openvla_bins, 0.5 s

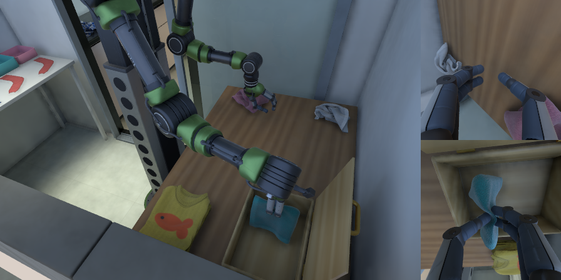R 188 191 745, 8 72 69, -39 66 -64, 0, tips 0 -8 143, 12 9 145, -12 9 145. L 274 -148 1205, 66 66 35, -68 33 66, 25, tips 0 22 145, 12 -20 147, -12 -20 146. Base. Camera 813, -7 -72 -69

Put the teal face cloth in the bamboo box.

122 151 126 128 128 128 0 128 128 128 128 128 128 128 128 128 128 128 128 128 128 128 50 128 128 128 128 128 128 128 128 128 128 128 128
